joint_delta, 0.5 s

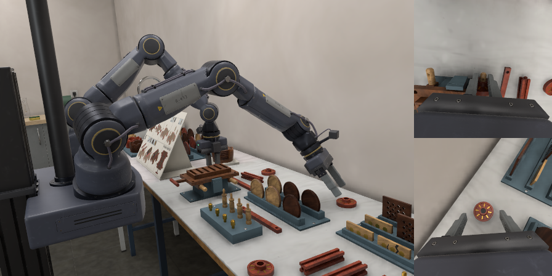R joints -4 73 -18 51 -47 43 84, 720 -317 53, 34 -46 -82, -81 -58 0, 76. L joints -16 55 -7 92 -23 39 120, 500 98 56, 0 1 -100, 100 -1 0, 21. Torso joints 563. Base. Camera -44 -1048 440, 41 89 -20, 90 -43 -8

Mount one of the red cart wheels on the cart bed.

L504496504502503500496515 B500500500
